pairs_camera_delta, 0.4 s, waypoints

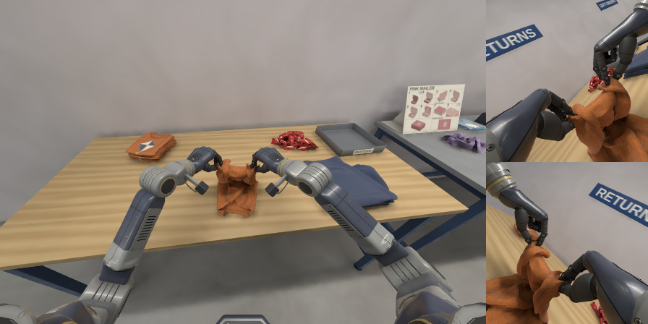R 46 18 609, -34 32 89, -48 -87 13, 0, tips 16 37 125, 24 50 126, 7 52 126, -10 43 56, -22 42 51. L -99 12 616, 28 29 91, -39 91 -17, 0, tips 17 -40 124, 25 -55 125, 6 -47 124, -10 -43 56, -22 -42 51. Base. Head 0 40. Camera 1386, 0 -76 -65

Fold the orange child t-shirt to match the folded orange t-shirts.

R: position x=+0 y=+36 z=+4 rotation rx=+5.1 ry=-2.4 rz=+2.9 thumb thumb_x=+5 thumb_y=+45 thumb_z=-26 index index_x=-7 index_y=-21 index_z=-11 middle middle_x=-3 middle_y=-21 middle_z=-13 ring ring_x=+0 ring_y=+0 ring_z=+0 little little_x=+0 little_y=+0 little_z=+0 | L: position x=+0 y=+36 z=+4 rotation rx=+5.4 ry=+1.7 rz=-2.0 thumb thumb_x=+4 thumb_y=-38 thumb_z=-22 index index_x=-6 index_y=+20 index_z=-10 middle middle_x=-2 middle_y=+15 middle_z=-11 ring ring_x=+0 ring_y=+0 ring_z=+0 little little_x=+0 little_y=+0 little_z=+0 | base forward=+1 left=+0 turn_left=+0.0 | head pan=+0.0 tilt=+0.4
